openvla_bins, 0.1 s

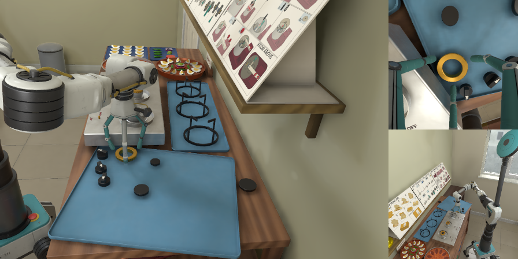R -229 72 1058, -8 85 53, -77 29 -57, 86, tips 0 -49 199, 43 25 199, -43 25 199. Base. Camera 665, 8 -85 -53

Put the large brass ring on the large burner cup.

128 129 129 128 128 128 126 128 128 128 128 128 128 128 128 128 128 128 128
